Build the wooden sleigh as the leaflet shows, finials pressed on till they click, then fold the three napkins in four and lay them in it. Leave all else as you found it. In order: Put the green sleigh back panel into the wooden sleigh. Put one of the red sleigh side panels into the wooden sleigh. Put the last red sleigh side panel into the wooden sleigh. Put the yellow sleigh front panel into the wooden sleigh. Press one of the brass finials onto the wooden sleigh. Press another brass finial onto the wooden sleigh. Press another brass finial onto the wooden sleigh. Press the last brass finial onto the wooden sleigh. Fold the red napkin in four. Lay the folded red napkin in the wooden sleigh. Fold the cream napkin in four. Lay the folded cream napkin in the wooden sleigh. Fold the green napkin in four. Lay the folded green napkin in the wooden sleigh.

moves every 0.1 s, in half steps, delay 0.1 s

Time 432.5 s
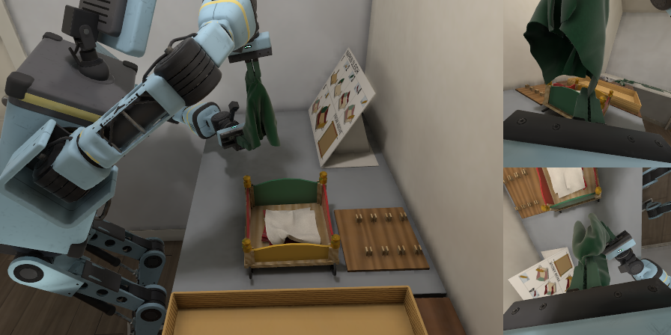C535 R493603495514599500401514502002e463562422 L488645487544490411410500456002e408657590

L498482545518510507500
R500502497 L498482548520510508500e506422551
L498482548523508508500
R499500496 L498480548523510508500
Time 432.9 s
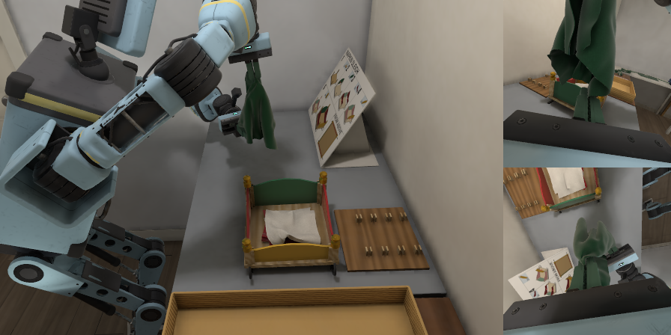C535 R494603494514599500401514502002e463563421 L487641497538504408408500462002e409641600

R499500496 L498476545521510507500
R501502496 L499474544524510507500
L501474542524508507500
R500502497 L501472540526508505500
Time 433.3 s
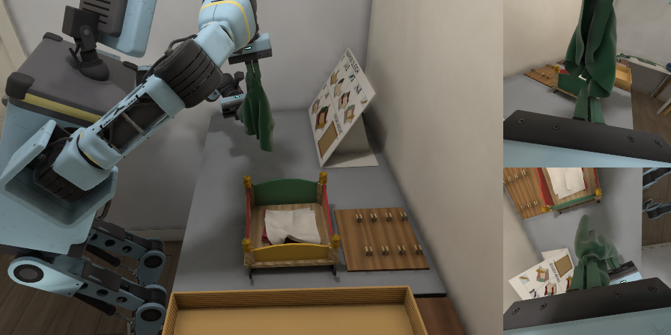C535 R494604493514599500401514502002e463563420 L487636507532522408405501468002e409628605

R499502496 L502470535526508505500
L502468533527506504500
R500502497 L500468531527506504500e507446504
R500502497 L502468533527506504500e511446500
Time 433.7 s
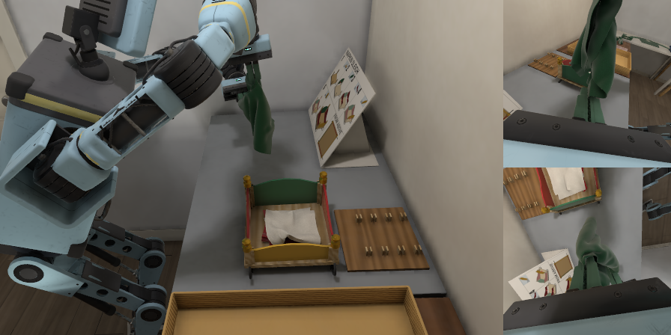C535 R493604493514599500401514502002e464563420 L487629514526540412404504473002e411617607

R500502497 L503468531527508504500e515450496
R500502497 L502470530527508504500
R500500497 L502468527525506502500
R500500497 L500466525527506501500
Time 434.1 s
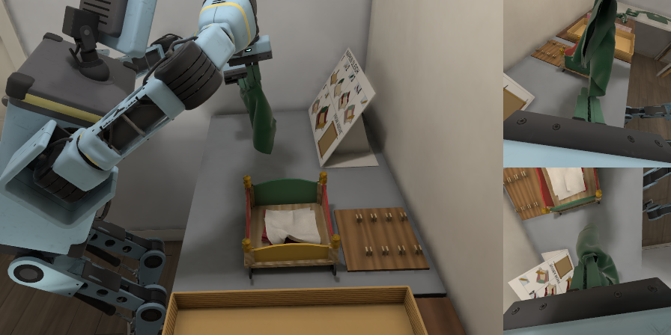C535 R493604492514599500401514502002e464563419 L487622521521557421403506478002e414607606

R501502496 L500466520525506500500
R501502496 L499468516527504498500
R500502497 L497468511527504498500
R500502497 L499466510527504498500
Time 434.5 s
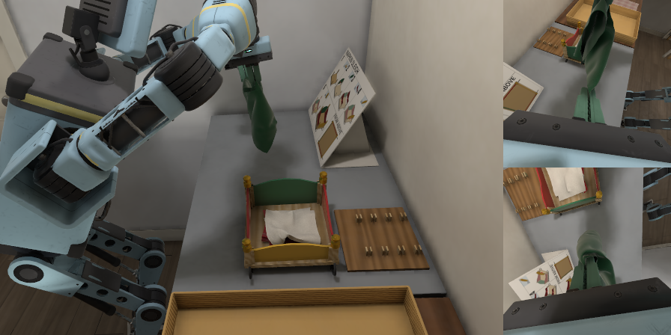C535 R494605491514599500401514502002e464563418 L487615525519571433402510483002e417599603

R500502497 L499466507527504495500
R500502497 L500466506527504495500e514454480
R499502496 L499466507527502495500e512452479
L499466507527502495500e510454479
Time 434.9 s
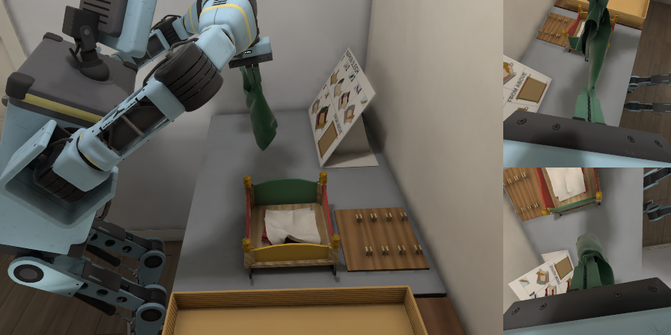C535 R493605491514599500401514502002e464563417 L487608527519583447402515488002e420589599

R500504497 L499468507525504497500e512460476
R500500497 L499466507523504497500e510458476
L499476504518502498500e507470482
L499482504513502498500
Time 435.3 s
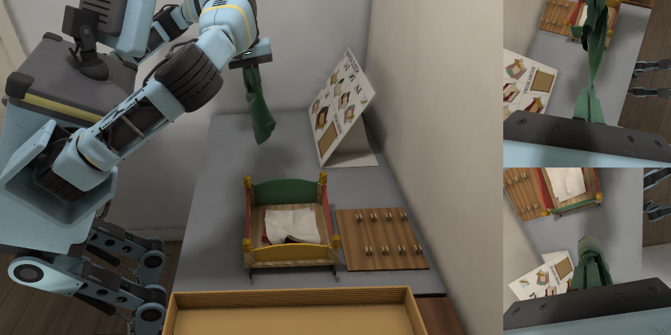C535 R493605490514599500401514502002e464563417 L487601528520590462402519493002e422581594

L499492501507502498500
hold
hold
hold
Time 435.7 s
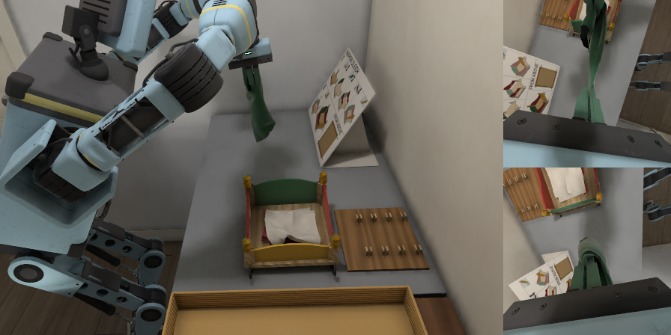C535 R493605490514599500401514502002e464563417 L486599529520592466402520495002e422580593

hold
hold
hold
hold
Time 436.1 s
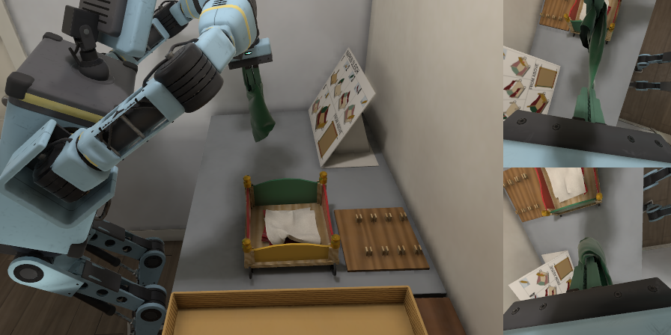C535 R493605490514599500401514502002e464563417 L486599529520592466402520495002e422580593

hold
hold
hold
hold
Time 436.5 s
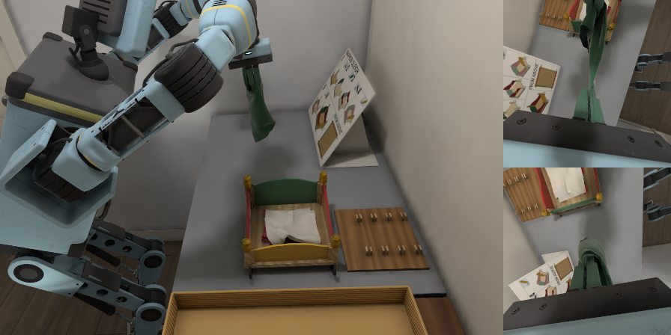C535 R493605490514599500401514502002e464563417 L486599529520592466402520495002e422580593

R500500500500498500538
hold
hold
hold
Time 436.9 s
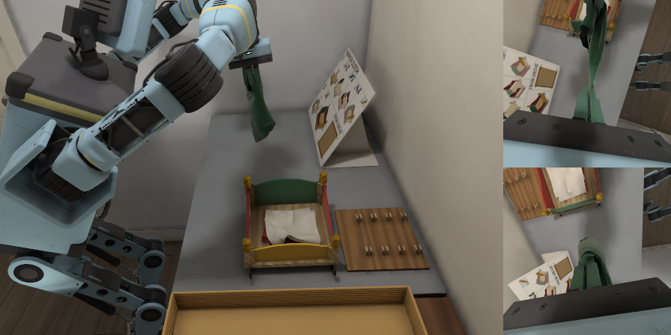C535 R493605490514599500401514501002e464563417 L486599529520592466402520495002e422580593

hold
hold
hold
hold
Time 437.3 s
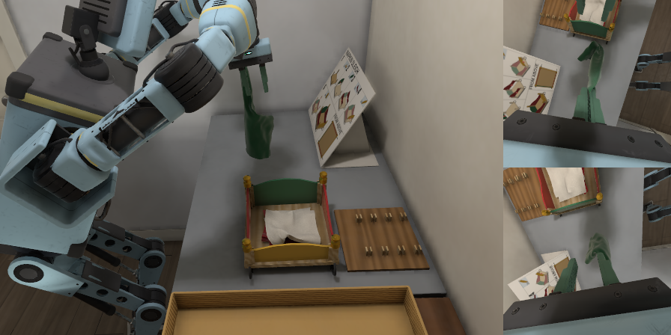C535 R493605490514599500401514501040e464563417 L486599529520592466402520495002e422580593

hold
hold
hold
hold
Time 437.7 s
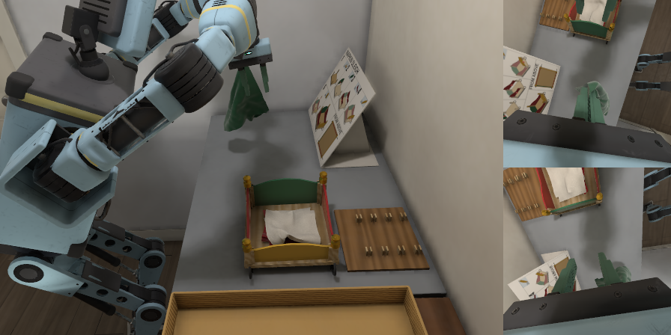C535 R493605490514599500401514501040e464563417 L486599529520592466402520495002e422580593

hold
hold
hold
hold
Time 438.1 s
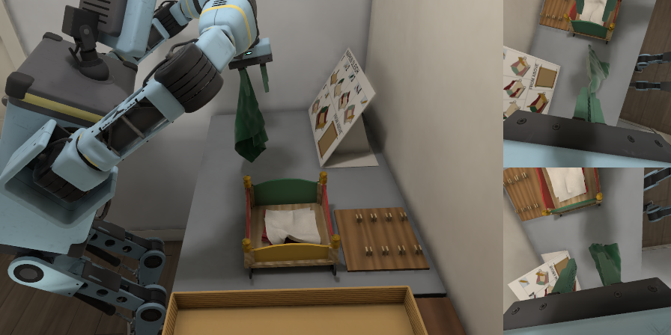C535 R493605490514599500401514501040e464563417 L486599529520592466402520495002e422580593

hold
R500502494503500500500
R498504487508500500500 L500498503503500500500
R498506476517502503500 L500498503506500500500
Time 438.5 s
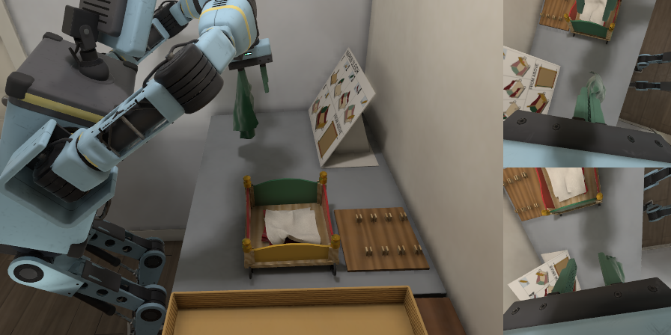C535 R493606489514599503401514501040e465564414 L486599529520592467402520495002e422580593

R497508472521502504500 L499498501507500498500
R497512472524500504500 L497498503507500498500
R495516479525498502500 L496498504508500500500
R494518489525498502500 L496498504508500500500
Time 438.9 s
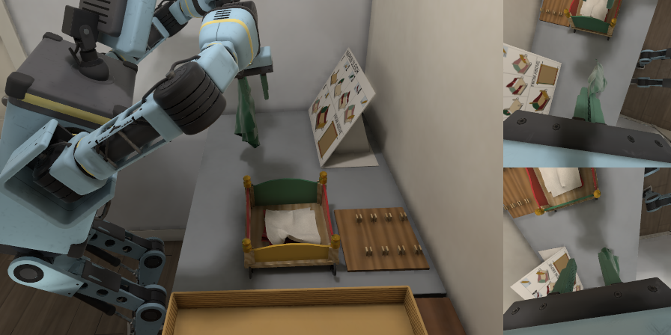C535 R493608483512597520401511504040e466568399 L486599530521594472402520495002e422578592

R493522496525498502500 L497498503510500498500
R494524503527498504500 L499498504510500498500
R494526506527498504500 L499498504508500500500
R494526509525500502500 L499496504507500498500
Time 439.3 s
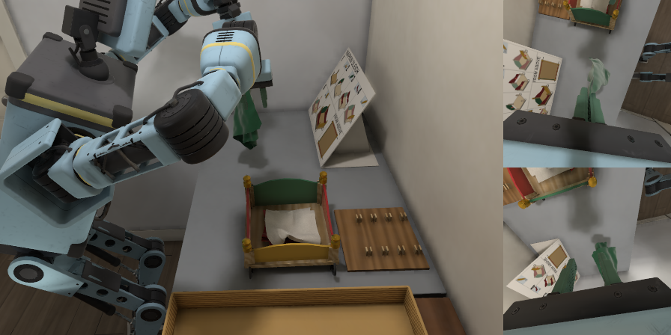C535 R491613484509592539400508504040e467576388 L485598530521595478402521497002e422577591

R493528510525500502500e499532460 L499496504507500498500
R493526510527498501500 L496498504508500500500
R494526509527496501500 L496498504508500500500
R493526507525498502500 L499498504507500498500
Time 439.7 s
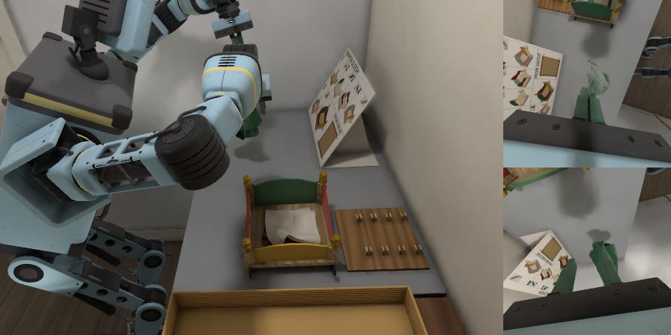C535 R490619486507583556400506504040e467584380 L485598531522596484402522498002e422575590

R493526510525498502500 L499498504507500498500
R493526510527498501500 L497498506510500498500
R494526509527498501500 L496496504510500498500
R493524507525498502500 L497496503508500500500
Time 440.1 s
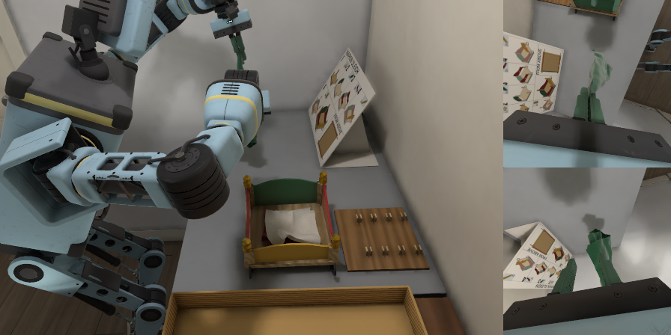C535 R488624488506570571400504504040e467593374 L484597532523597490403523499002e422573589

R493524507525498502500 L497498503507500498500
R493524507527498501500 L499498504507500498500
R493524507527498501500 L497498506508500500500
R493524507525498502500 L499496504508500500500
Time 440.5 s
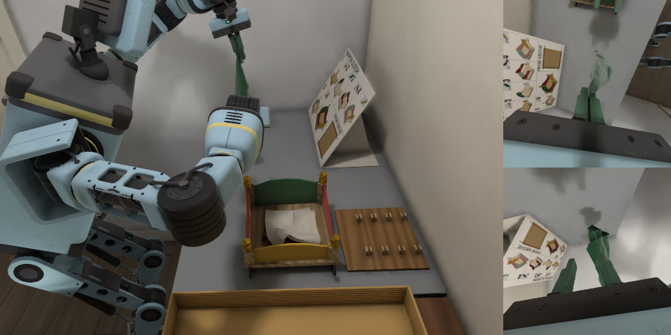C535 R487629489504556583400502503040e465603369 L484597533523597495403523500002e423572588

R494522506523498503500 L499496504507500498500
R496518504518498501500 L497498503506500500500
R496512504513500501500
R499506501507500501500 L500500500503500500500
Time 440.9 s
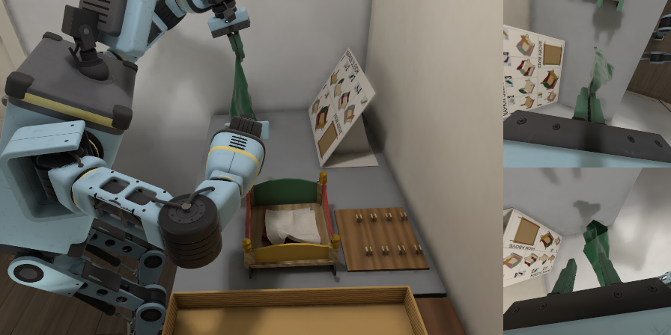C535 R486633490502544590400500502040e464611366 L483596534524597499403524501002e423571587

R500502500
hold
hold
hold
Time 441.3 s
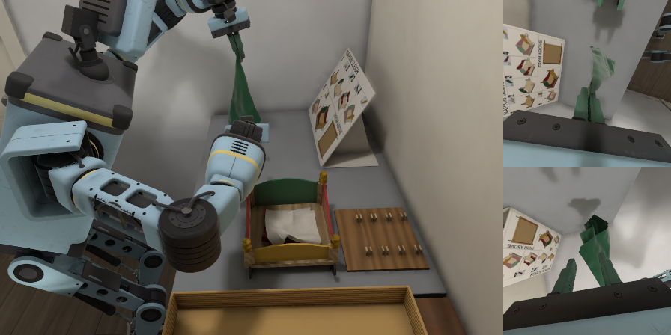C535 R486633490502543590400500502040e463611366 L483596534524597500403524501002e423571587

hold
hold
hold
hold
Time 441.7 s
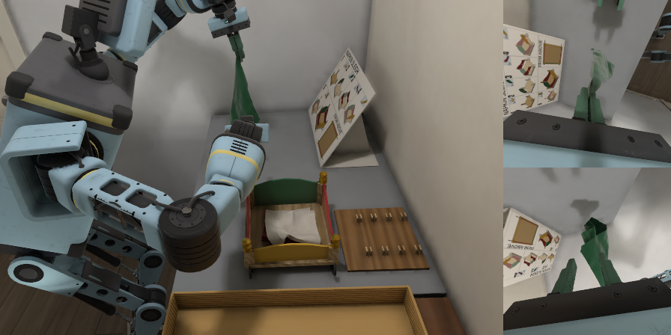C535 R486633490502543590400500502040e463611366 L483596534524597500403524501002e423571587

hold
hold
hold
hold
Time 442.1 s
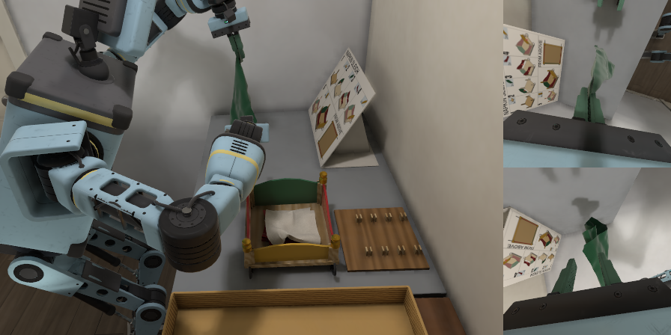C535 R486633490502543590400500502040e463611366 L483596534524597500403524501002e423571587

hold
hold
hold
hold
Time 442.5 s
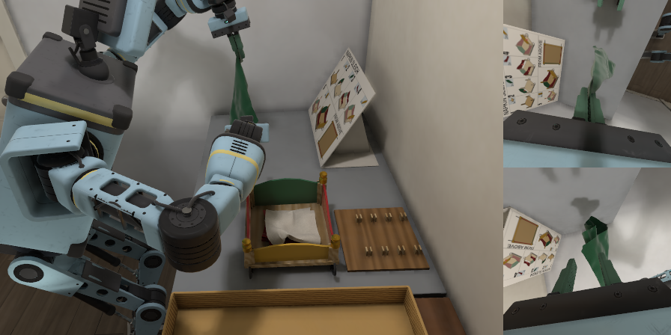C535 R486633490502543590400500502040e463611366 L483596534524597500403524501002e423571587

hold
hold
hold
hold
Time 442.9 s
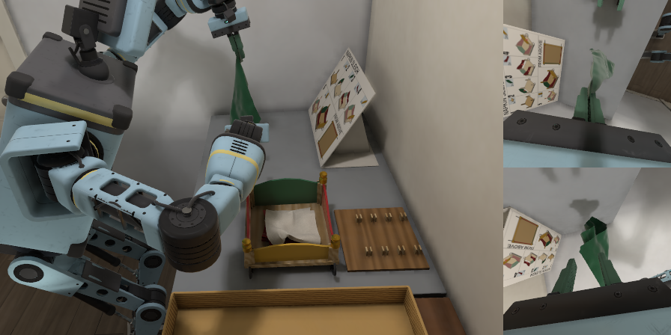C535 R486633490502543590400500502040e463611366 L483596534524597500403524501002e423571587

hold
hold
hold
hold
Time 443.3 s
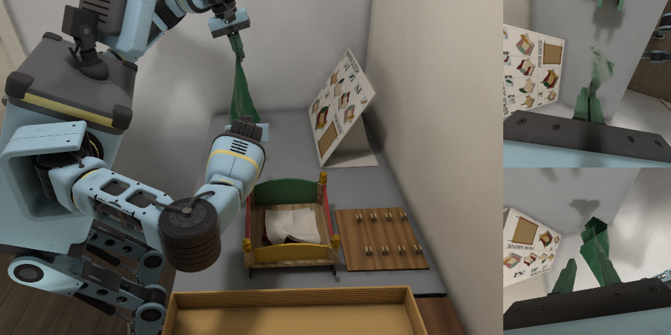C535 R486633490502543590400500502040e463611366 L483596534524597500403524501002e423571587

hold
hold
hold
hold
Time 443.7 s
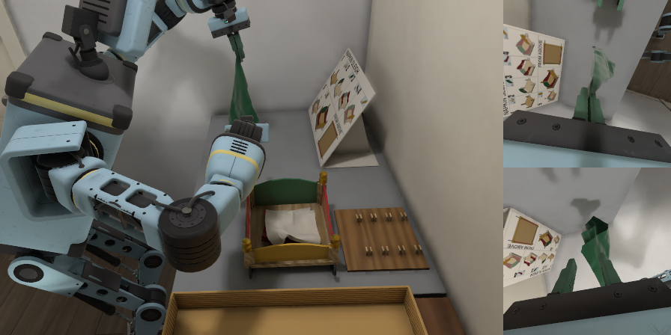C535 R486633490502543590400500502040e463611366 L483596534524597500403524501002e423571587

hold
hold
hold
hold
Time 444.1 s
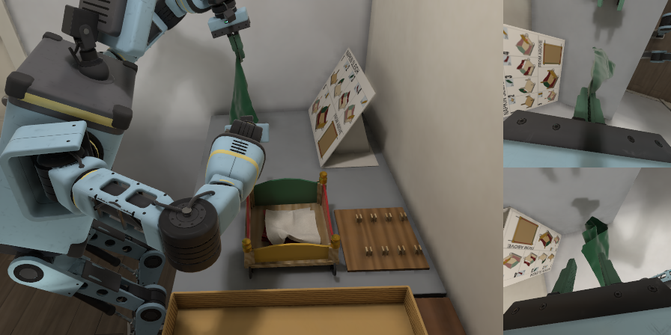C535 R486633490502543590400500502040e463611366 L483596534524597500403524501002e423571587

hold
hold
hold
hold
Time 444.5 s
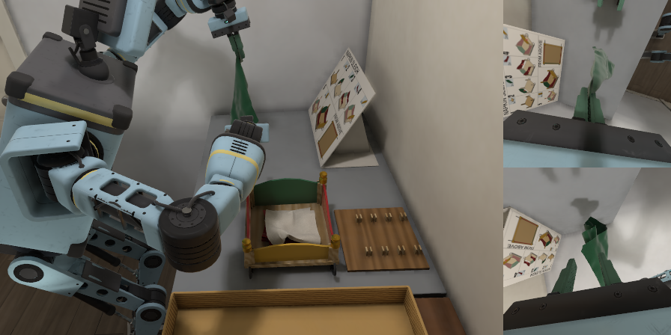C535 R486633490502543590400500502040e463611366 L483596534524597500403524501002e423571587

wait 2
R501500501500498500500 L501500501499504499500
R503500503500496500500 L504500501499510499500
R503500506500494500500 L508500500500514500500
R507500507500492500500 L510500498500518500500
R507500507500490500500 L510500498500520500500e501500499
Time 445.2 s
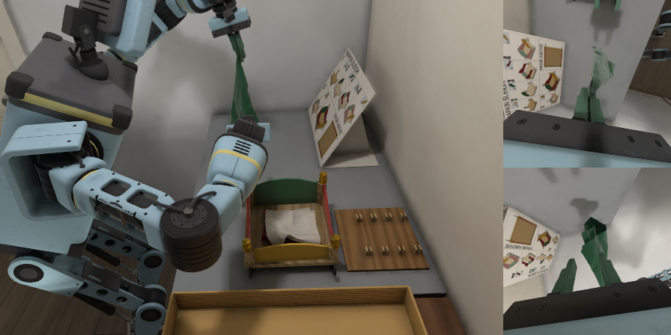C535 R487633491499543590400500499040e464613368 L484596534524597498403524509002e423572587

R507500507500490500500 L511500500500522500500
R507498507500490500500 L511500500500522500500
R509498508500490500500 L513500498500522500500
R509500508500490500500 L513500498499522499500
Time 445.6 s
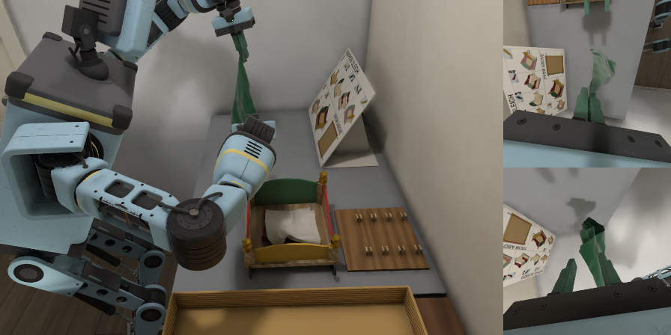C535 R488633493492543590400500491040e466616371 L487596534523597494406524524002e424573587

R507500507500490500500 L511500500499522499500
R506500508500490500500 L510500501500522500500
R509498508500492500500 L511500500500524500500
R507498507500492500500 L513500498500522500500
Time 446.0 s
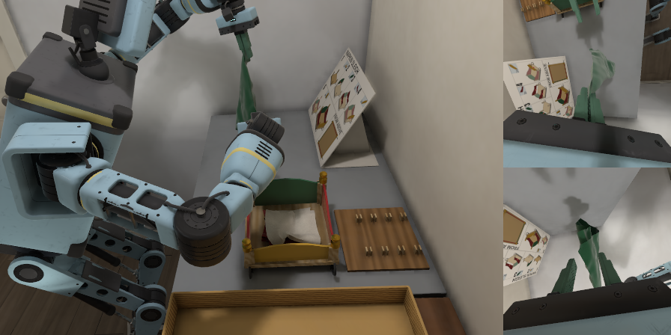C535 R490633494485543589401500484040e468618375 L489596534522597490411524539002e426575587

R507500507500490500500 L511500500500522500500
R507500507501490499500 L511500500501522499500
R507498507501490501500 L511500500501522499500e506502494
R507500507500490500500e509498520 L511500500500522500500e504498493
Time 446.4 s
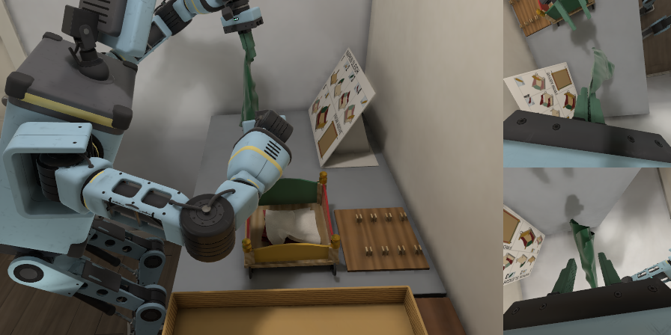C535 R491633496479542588403500477040e469620379 L492596534521597487419524553002e427576585

R506500508500490500497 L511498500500522500500
R509498508500490500500 L511498500499522499500
R507500507500490500497 L510500498499522499500
R507500507500492500500 L511502500500522500500
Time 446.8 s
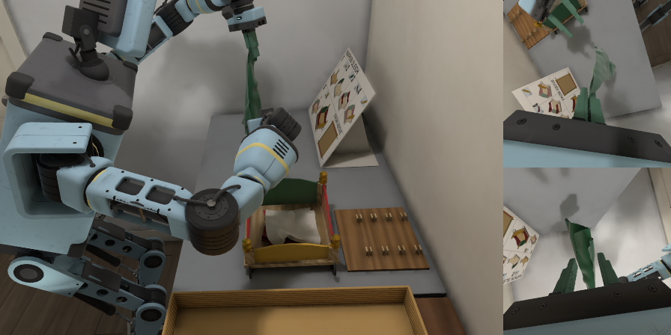C535 R493633497472542586405500469037e471620383 L494596533518597483429525566002e429576584

R507500507500492500500 L508500500500520500500
R507498504500494500500 L507500498500516500500
R503500503500496500500 L506500500500510500500
R501500501 L503500500500506500500
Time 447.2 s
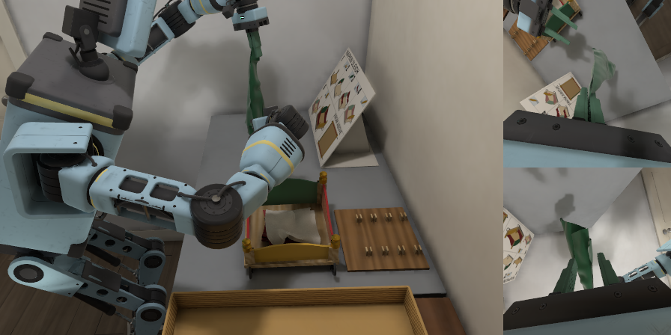C535 R495632499468542585406500465037e472620387 L496596533516597481438525575002e431577582

R500500500500498500500
hold
hold
hold
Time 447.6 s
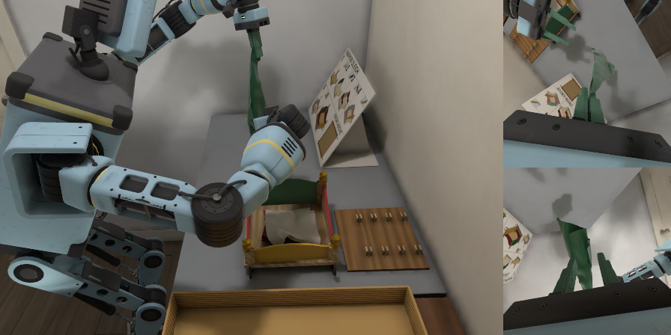C535 R494632499467542584407500463037e472620387 L496596533516597481440525576002e431577582

hold
hold
hold
hold
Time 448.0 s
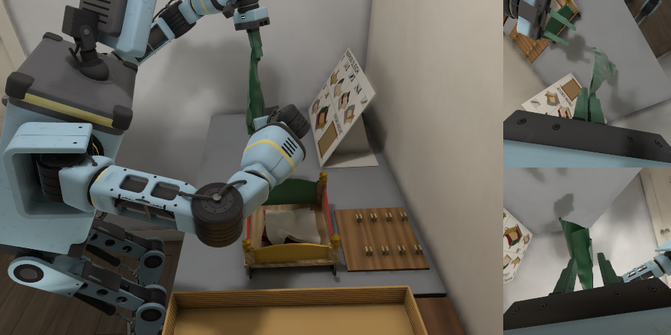C535 R494633499467542584407500463037e472620387 L496596533516597481440525576002e431577582

hold
R497502506
R494506511501498501496
R490510521504496501500
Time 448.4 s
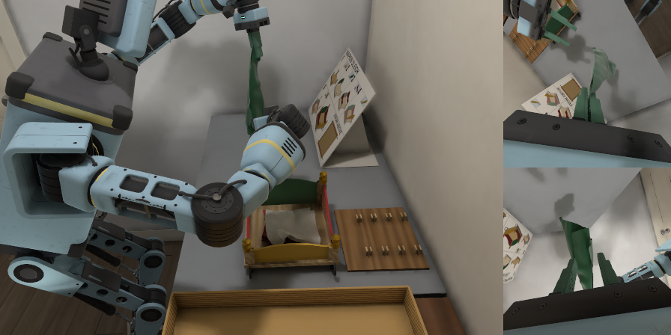C535 R494633500466542584407500463034e473621388 L496596533516597481440525576002e431577582

R488510527504496501496
R483512531504496501500
R483514531504498501500
R483514531504498501500
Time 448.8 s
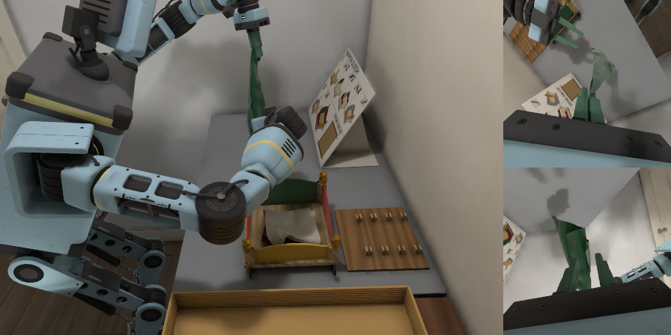C535 R491636506464539585408500461030e473624392 L496596533516597481439525576002e431577582

R486512528
R489510523501498501500
R493506516
hold
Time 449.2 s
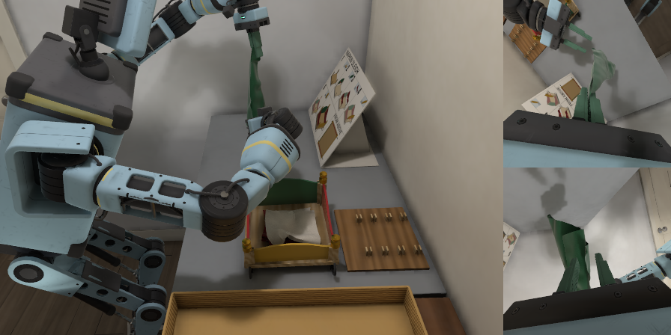C535 R488638511462537585409500459030e474626396 L496596533516597481439525576002e431577582

hold
R500500500
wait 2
R499502504
R497502506
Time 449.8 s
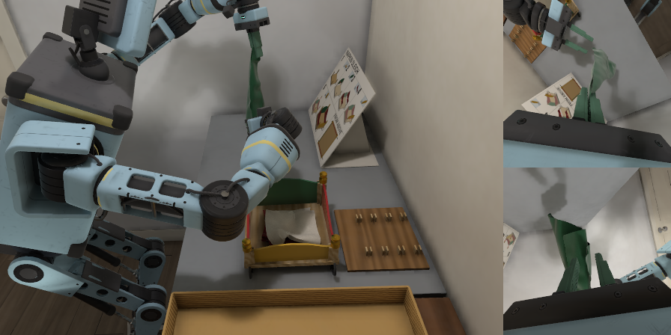C535 R488638512462537585409500459030e474626396 L496596533516597481440525576002e431577582

R494504511
R493506516
R492508517
R493508516
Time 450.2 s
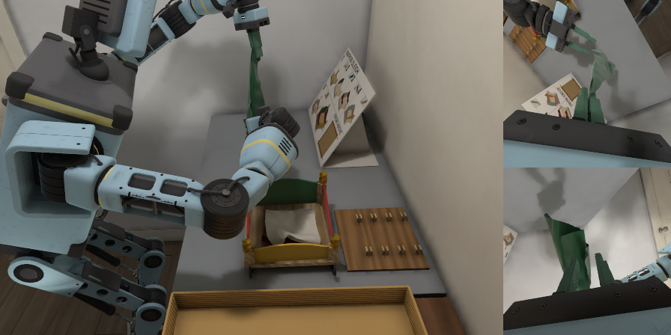C535 R487639515462537585409500459030e474627399 L496596533516597481439525576002e431577582

R495506514
R497504509
R499502504
hold
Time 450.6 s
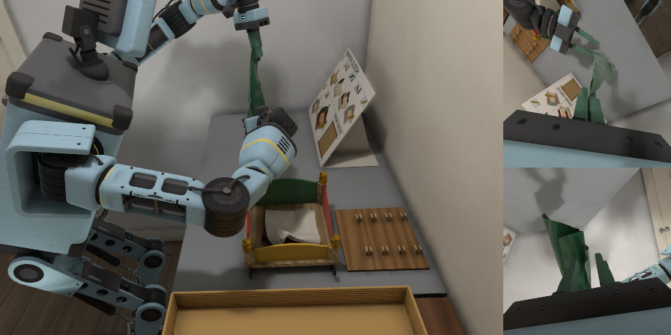C535 R486640517462537585409500459030e474627400 L496596533516597481440525576002e431577582

hold
R500500500500500500489
hold
hold
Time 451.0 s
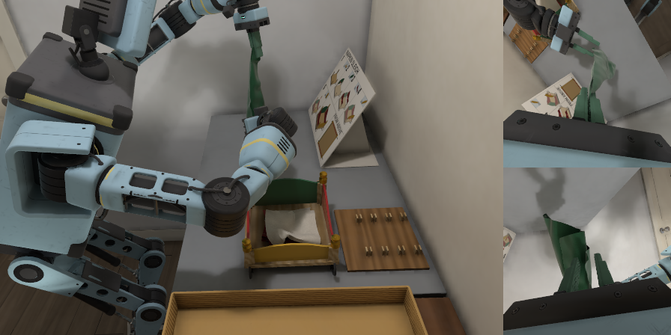C535 R486640517462537585409500459020e474627400 L496596533516597481440525576002e431577582

hold
R500500500500500500491
hold
R500500500500500500495
